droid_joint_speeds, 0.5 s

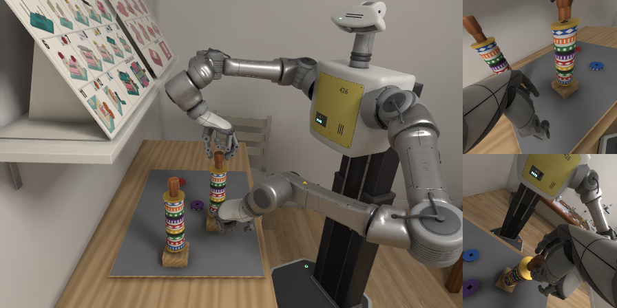R joints 89 34 -68 88 131 -93 -85, 549 1 1142, 0 0 -100, -94 35 0, 35, tips 14 25 134, 25 76 135, 7 76 136, -11 44 71. L joints 41 60 -56 122 64 -49 36, 549 141 964, -24 -25 -94, -79 61 4, 38, tips 13 -13 128, 16 -89 130, 7 -47 80, -11 -44 71. Torso joints 815. Base. Camera 882 816 1569, -38 -82 -44, -92 40 5

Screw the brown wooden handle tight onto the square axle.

[0.00, 0.00, 0.00, 0.00, 0.00, 0.00, 0.00, 0.78, 0.002, 0.011, 0.000, 0.000, -0.009, 0.000, 0.000, -0.014, 0.000, 0.000, 0.000, 0.000, 0.00, 0.00, 0.00, 0.00, 0.00, 0.00, 0.00, 0.63, 0.000, 0.000, 0.000, 0.000, 0.000, 0.000, 0.000, 0.000, 0.000, 0.000, 0.000, 0.000, 0.000, 0.000, 0.000, 0.000]
